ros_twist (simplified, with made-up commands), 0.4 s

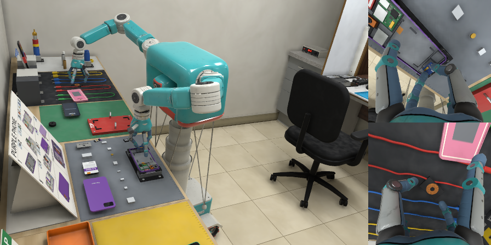R 382 -560 36, 5 7 -100, 80 -60 0, 62, tips 0 -38 123, 92 0 112, 0 38 123, -92 0 112. L 353 246 53, 1 0 -100, 99 -12 1, 13, tips 0 13 123, 75 0 122, 0 -13 124, -80 0 120. Base. Camera 833 1233 740, -50 -73 -46, -85 52 11

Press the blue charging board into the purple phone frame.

right_twist: {linear: {x: 0.000, y: 0.000, z: 0.000}, angular: {x: 0.00, y: 0.00, z: 0.00}}
right_gripper: {position: 0.062}
right_thumb: {thumb_x: 0.000, thumb_y: 0.000, thumb_z: 0.000}
right_index: {index_x: 0.000, index_y: 0.000, index_z: 0.000}
right_middle: {middle_x: 0.000, middle_y: 0.000, middle_z: 0.000}
right_ring: {ring_x: 0.000, ring_y: 0.000, ring_z: 0.000}
left_twist: {linear: {x: -0.004, y: 0.002, z: -0.020}, angular: {x: 0.00, y: 0.00, z: 0.00}}
left_gripper: {position: 0.000}
left_thumb: {thumb_x: 0.000, thumb_y: 0.000, thumb_z: 0.000}
left_index: {index_x: 0.000, index_y: 0.000, index_z: 0.000}
left_middle: {middle_x: 0.000, middle_y: 0.000, middle_z: 0.000}
left_ring: {ring_x: 0.000, ring_y: 0.000, ring_z: 0.000}
cmd_vel: {linear: {x: 0.000, y: 0.000}, angular: {z: 0.000}}
